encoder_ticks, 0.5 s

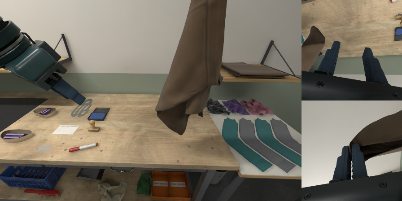R joints 154 31 -93 83 -103 78 144, 477 -147 1418, 98 -1 -18, -18 -1 -98, 5. L joints 133 62 -90 125 111 -85 37, 372 185 1067, 43 -24 -87, 51 86 1, 40. Torso joints 505. Base. Head 0 32. Camera 120 0 1209, 85 0 -52, 0 -100 0
3800,2397,994,2992,880,2938,3682,5,3561,2756,1020,3473,3311,1084,2467,40,505,0,0,2048,2048,2407

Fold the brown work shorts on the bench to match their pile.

3799,2396,993,2991,878,2935,3683,6,3560,2756,1019,3471,3310,1085,2465,40,505,-124,-9,2047,2048,2408
